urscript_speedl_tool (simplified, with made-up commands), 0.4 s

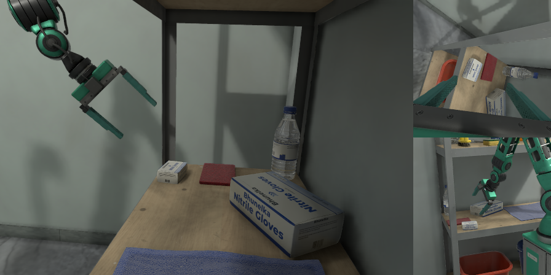R -201 154 787, 68 70 21, 71 -70 5, 128. Camera 347, 1 25 97, 100 -4 0

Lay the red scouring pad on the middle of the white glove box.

speedl(in_tool([-0.021, 0.029, 0.150, 0.08, 0.41, 0.58]), a=5)
rq_move(0)
